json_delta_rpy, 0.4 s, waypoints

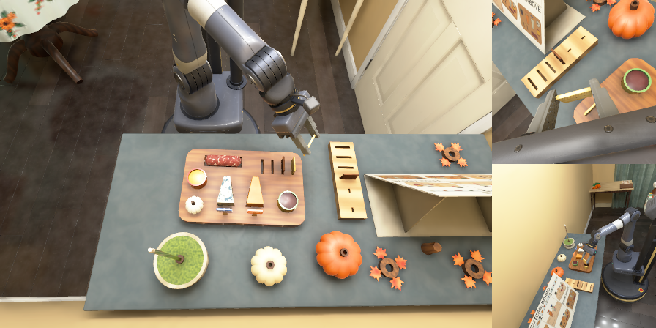R 410 347 177, 34 57 -75, 86 -51 0, 46. Base. Camera 724 166 734, -41 3 -91, 1 100 2

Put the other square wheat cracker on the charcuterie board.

{"arm": {"position": {"x": 4.2, "y": -77.1, "z": -68.3}, "rotation": {"roll": -0.1, "pitch": 0.0, "yaw": 25.7}, "grip": 0.41}, "base": {"forward": 0.1, "left": -0.1, "turn_left": 0.0}}
